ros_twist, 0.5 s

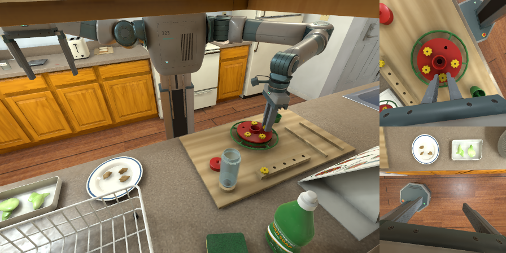R 353 -489 316, 0 0 -100, 0 -100 0, 128. L 538 288 68, 0 0 -100, -97 22 0, 24. Base. Camera 1059 -147 519, -79 16 -59, 22 98 -3

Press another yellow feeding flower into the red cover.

right_twist: {linear: {x: 0.000, y: 0.000, z: 0.000}, angular: {x: 0.00, y: 0.00, z: 0.00}}
right_gripper: {position: 0.128}
left_twist: {linear: {x: -0.002, y: -0.001, z: -0.024}, angular: {x: 0.00, y: 0.00, z: 0.00}}
left_gripper: {position: 0.000}
cmd_vel: {linear: {x: 0.000, y: 0.000}, angular: {z: 0.000}}
